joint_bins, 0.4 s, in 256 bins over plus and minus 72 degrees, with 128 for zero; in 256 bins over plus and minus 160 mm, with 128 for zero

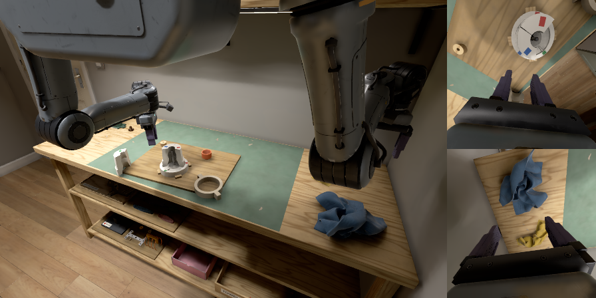R joints 6 15 14 98 36 -112 -50, 424 -457 260, 0 0 -100, 0 100 0, 94. L joints -11 5 0 106 52 -96 70, 340 332 158, 1 0 -100, -85 -52 -1, 40. Torso joints 743. Base. Camera -284 -289 598, 78 37 -51, 42 -91 0

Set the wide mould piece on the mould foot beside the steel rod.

128 128 128 128 128 128 128 255 124 119 149 132 101 130 74 110 128 128 128 128
